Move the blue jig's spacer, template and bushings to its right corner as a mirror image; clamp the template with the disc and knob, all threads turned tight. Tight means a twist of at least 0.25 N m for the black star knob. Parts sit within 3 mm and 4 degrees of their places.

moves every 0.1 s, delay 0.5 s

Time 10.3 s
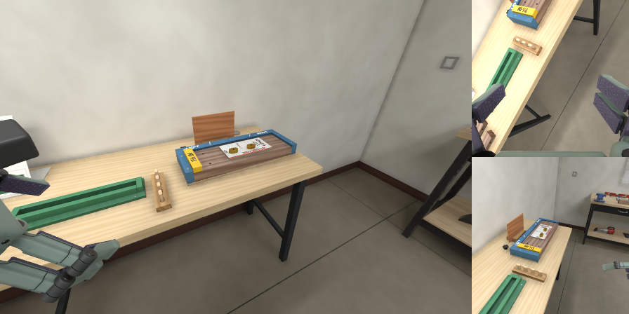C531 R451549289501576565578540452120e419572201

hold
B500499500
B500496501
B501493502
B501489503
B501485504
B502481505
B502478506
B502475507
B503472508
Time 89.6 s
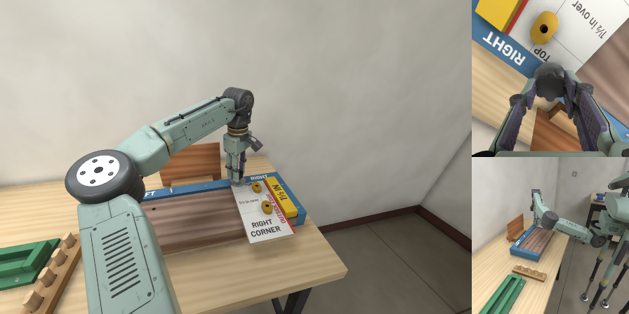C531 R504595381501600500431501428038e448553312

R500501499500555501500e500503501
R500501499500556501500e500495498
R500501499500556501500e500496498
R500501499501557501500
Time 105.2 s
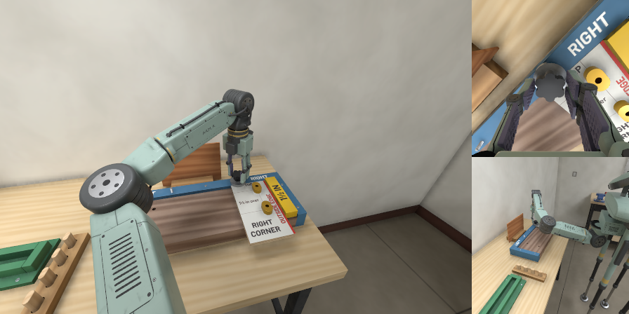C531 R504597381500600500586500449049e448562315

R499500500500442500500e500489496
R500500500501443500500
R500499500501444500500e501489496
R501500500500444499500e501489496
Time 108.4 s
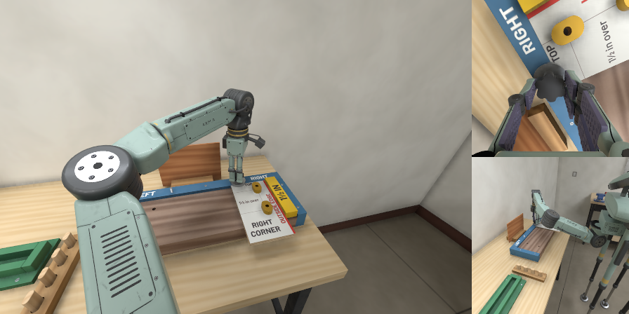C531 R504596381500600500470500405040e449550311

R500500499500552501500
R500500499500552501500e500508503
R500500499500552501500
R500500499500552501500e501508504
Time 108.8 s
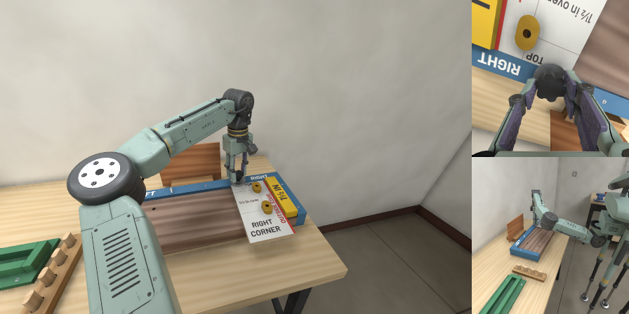C531 R504596381500600500413500451040e448554312

R500501499500553501500e500496499
R501501499500552501500e500492497
R501500499500552501500
R500500499500553501500e500506502
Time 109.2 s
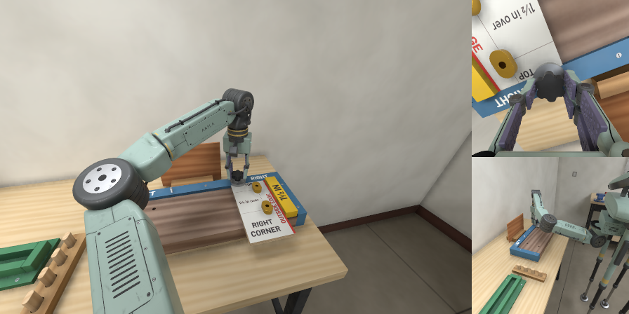C531 R504596381501600500403500526039e448558313

R500500499500553500500e500497499
R501500499500553500500e500492497
R501500499500552500500
R500500499500553500500e499506501
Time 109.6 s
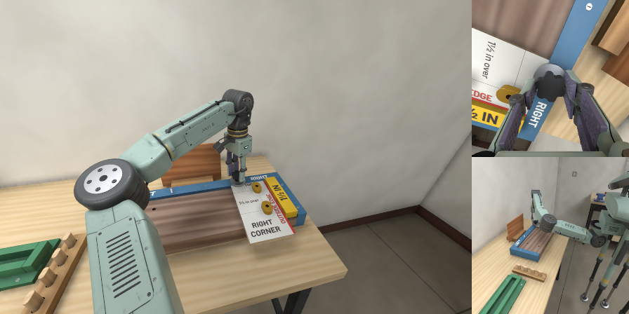C531 R504597381500600500448500586039e448558314

R500500499500553500500e499503500
R500500499500553500500e500493498
R500500499500553500500
R500500499500553500500e499502500
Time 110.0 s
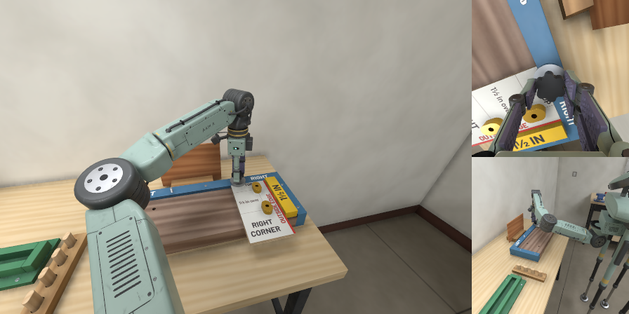C531 R504597381500600500523500597039e448558314

R500500499500553500500
R500500499500553500500
R500500499500552500500e500506502
R500500499500548500500
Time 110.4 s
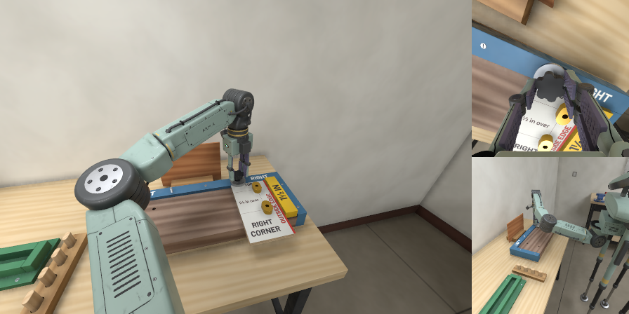C531 R504597381500600500584500554039e448558314

R500500499500531500500
hold
R500500499500502500500
hold
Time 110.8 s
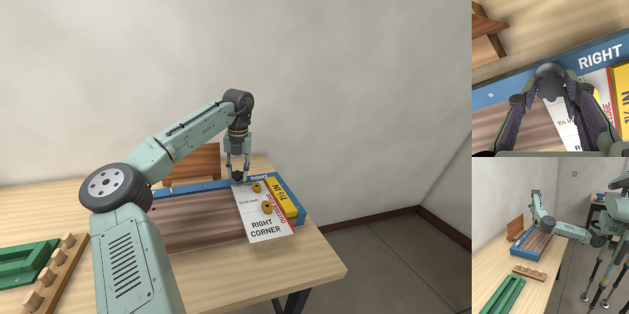C531 R504597381500600500598500479039e448561315

hold
R500500499500498500512
R500500499500496500500
R500500499500490500500
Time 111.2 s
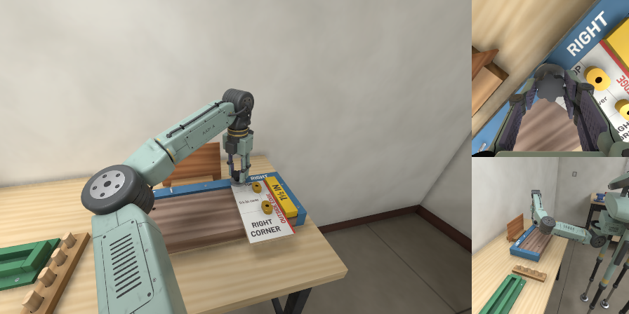C531 R504597381501600500584500445039e448563315

R500500500500480500500e499496498
R500500500500465500500
R500500500500452500500e500493498
R500500500500445500500e500490497
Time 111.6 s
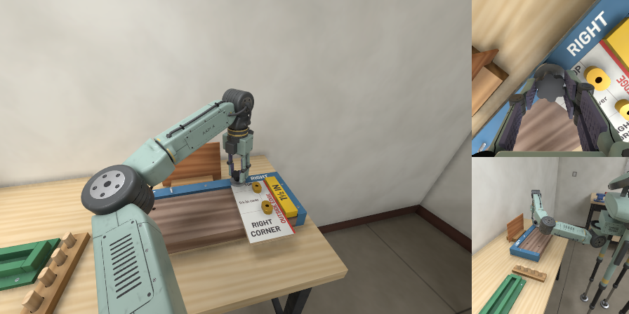C531 R504597381500600500584500446041e448563315

R500500500500444500500
R500500500500444500500e500490496
R500500500500444500500
R499499500500443500500e500490496
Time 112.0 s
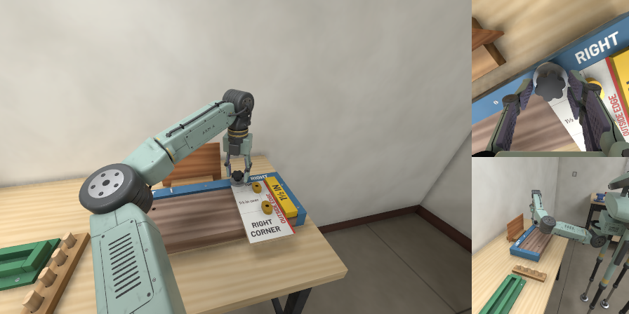C531 R504597381500600500598500482052e448562315

R500500500500443499500
R500500500500444500500e501489496
R500500500500444500500
R500499500500444500500e502487495
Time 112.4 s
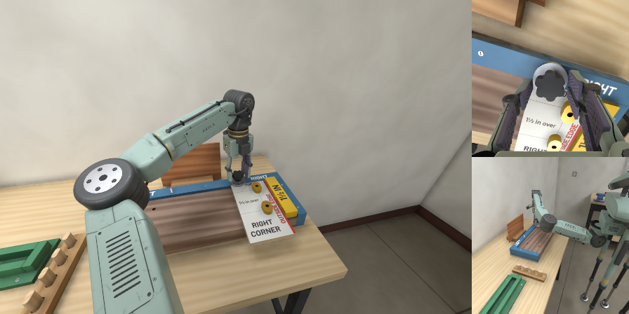C531 R504597381500600500580500560052e448558314

R500500500500443500500
R500500500500443500500e502488495
R501500500500444499500e500498499
R500500500500444500500
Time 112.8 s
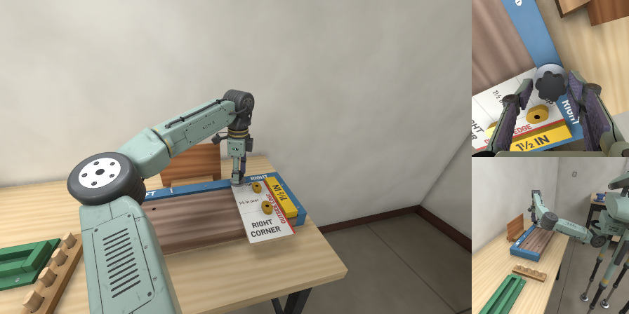C531 R504597381500600500509500600052e448554312

R500501500500443500500
R500500500500444500500e499502501
R500499500500443500500
R500500500500443500500e499502500
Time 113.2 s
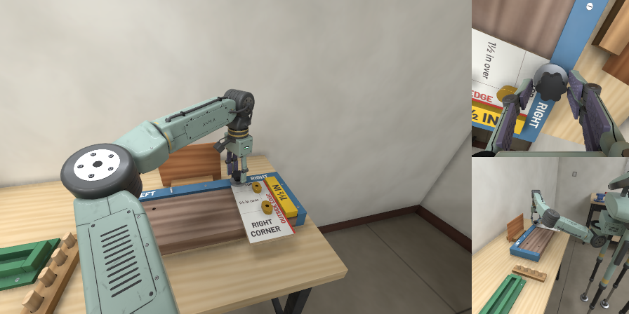C531 R504597381500600500433500574052e449549310

R500500500500444500500
R500500500500444500500
R499500500500443500500e500500500
R500500500501444500500
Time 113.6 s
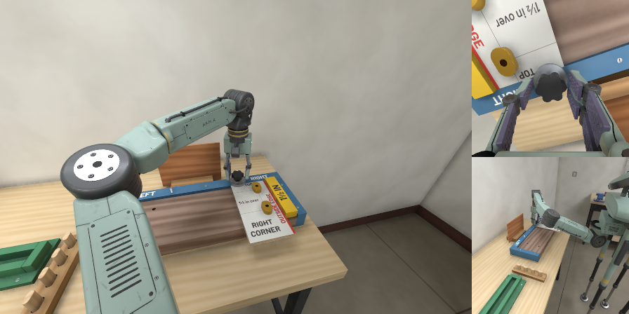C531 R504597381500600500400500500052e449549311

R500501500500447500500
R500500500500464500500
R500500500500480500500
hold
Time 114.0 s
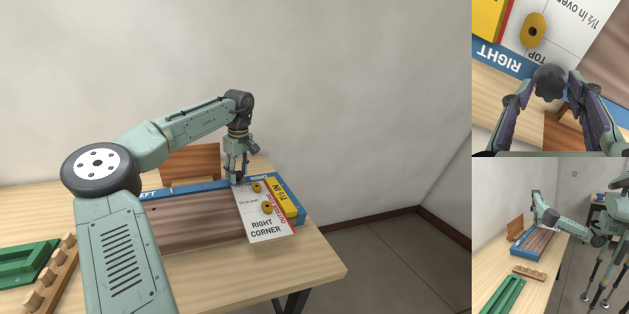C531 R504597381500600500433500426052e449548310

R500500500500498500500
hold
R500500500500500500460
R500500500500501500460
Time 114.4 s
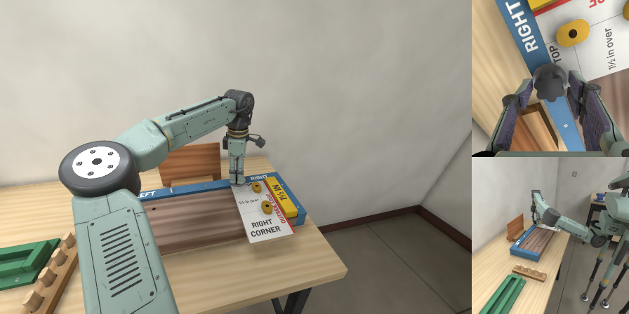C531 R504597381500600500490500400052e449547310

R500500500500500500460
R500500500500500500460
R500500499500500500460
R500500499500500500490
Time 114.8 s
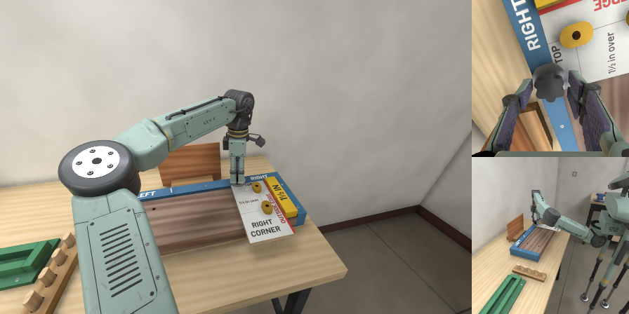C531 R504597381500600500495500400052e449547310

R500500499500500500490
R500500499500500500490
R500500499500512500500
R500500499500532500500
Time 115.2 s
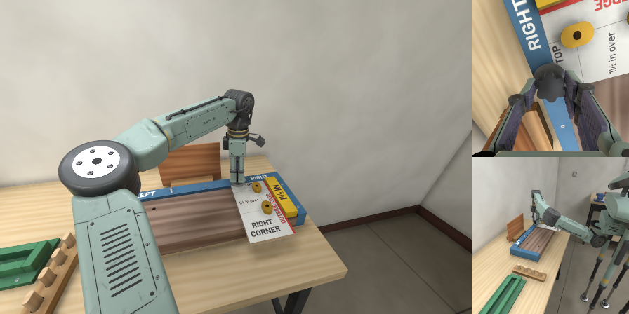C531 R504597381500600500494500400040e449547310

R500500499500547500500e498511505
R500500499499552500500
R500500499499552500500e499510504
R500500499500552500500
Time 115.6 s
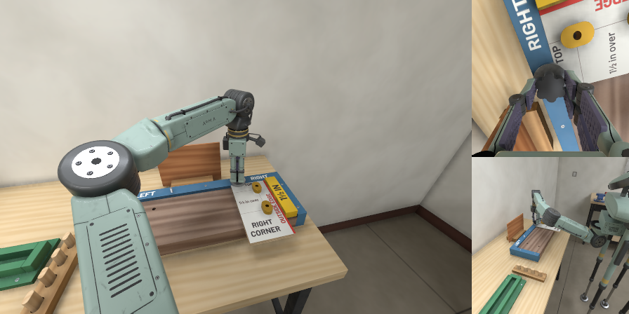C531 R504597381500600501493501400039e449547310

R500500499500552501500
R500500499500553501500e500509504
R500500500500553500500
R500500500500551501500e500508503
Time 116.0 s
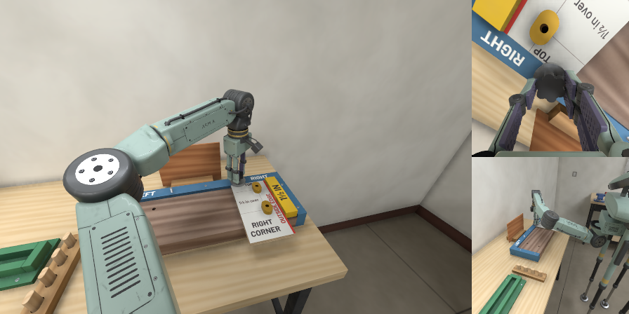C531 R504597381500600500433501426039e448552311

R500500500500551501500
R500500499500551501500e501506503
R500500499500551501500e501503502
R500500499500552501500e500494498
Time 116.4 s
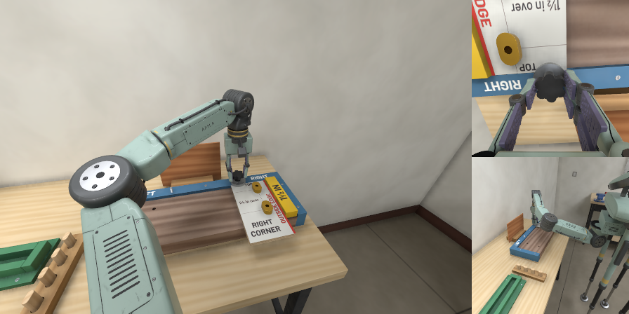C531 R504597381501600501400501494039e448556313

R500500499500551500500e500494498
R500500499500553500500
R500500499500552500500e500505502
R501500499500551500500e500496499
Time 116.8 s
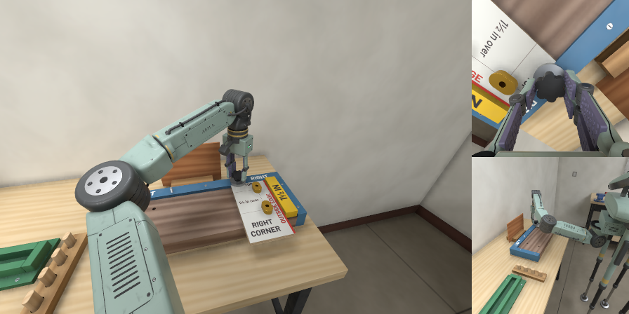C531 R504597381500600500423500563039e448559314

R501500499500552500500e500493498
R501500499500553500500
R500500499500551501500e500506502
R500499499500552500500e500500500
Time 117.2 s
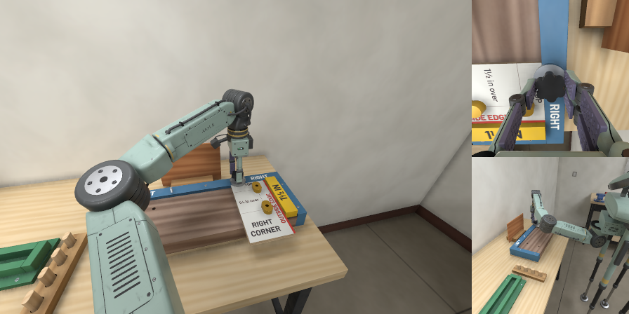C531 R504597381500600500488500599039e448559314

R500499499500541500500e500491497
R500499499500521500500
hold
hold
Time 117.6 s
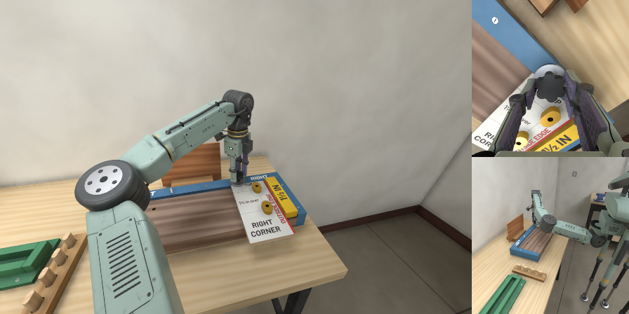C531 R504597381500600500560500580039e448559314

R501499499500502500519
hold
R500499499
hold
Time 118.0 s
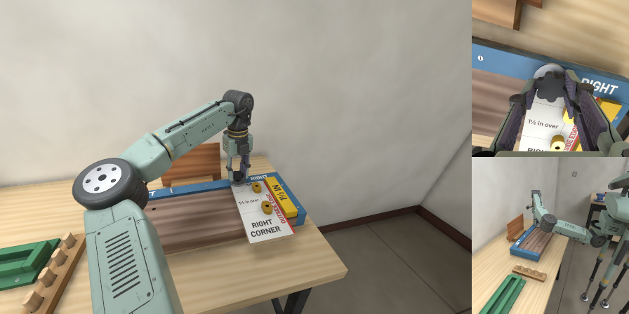C531 R504597381500600500588499547039e448558313

hold
hold
R500498500
R500489500
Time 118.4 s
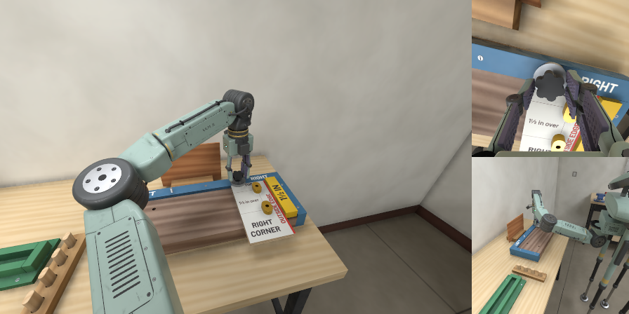C531 R504597381500600500589499546049e448558314

R500479498501500500522
R500477488508500500500e488485485
R499480477515500500500e471486470
R498481470519500499500e465489464
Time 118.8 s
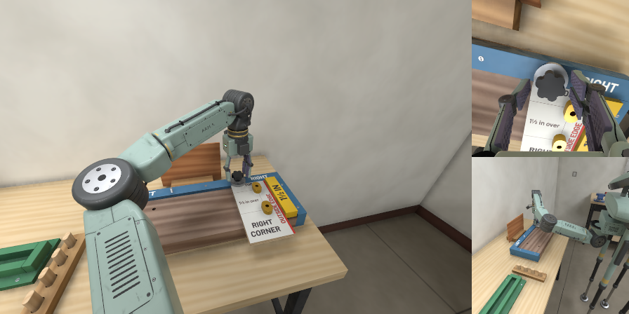C531 R504597381500600500589499545058e448558313

R498482471520500499500e467493464
R499484473519500499500e472495466
R499486476516500499500e477498470
R499491485509500499500e487499482
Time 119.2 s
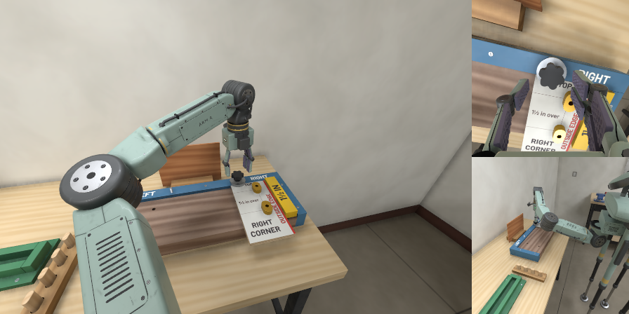C531 R504589378500600508589496545066e446554311

hold
hold
hold
hold
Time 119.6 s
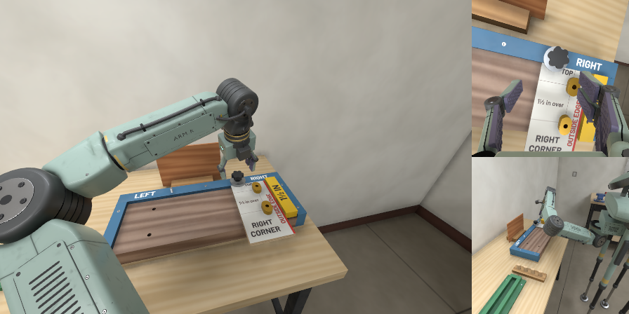C531 R504582366501593536589483542080e433550296

hold
hold
hold
hold
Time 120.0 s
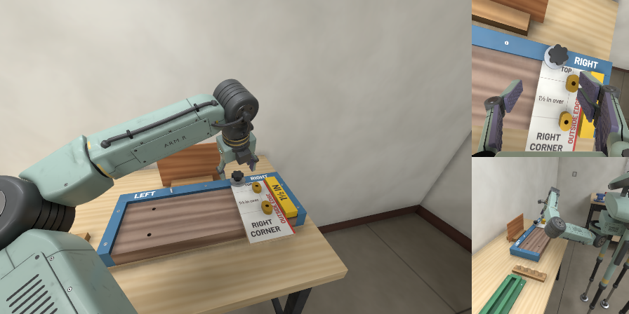C531 R503580363502591541589480541080e429550291

hold
hold
hold
hold
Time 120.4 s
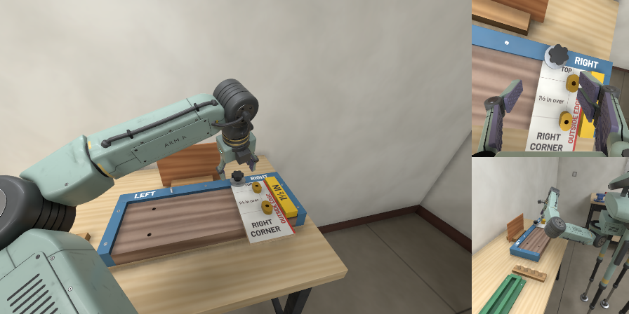C531 R503580363502591541589480541080e429550291

hold
hold
hold
hold
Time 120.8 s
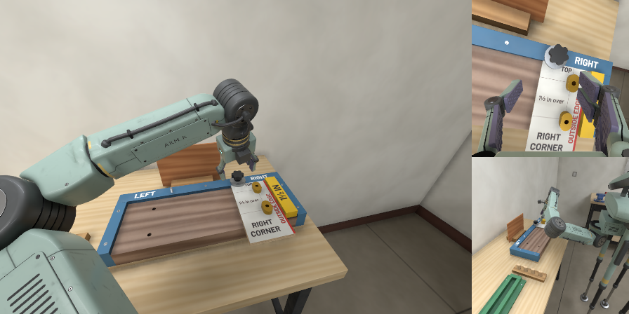C531 R503580363502591541589480541080e430550291

done
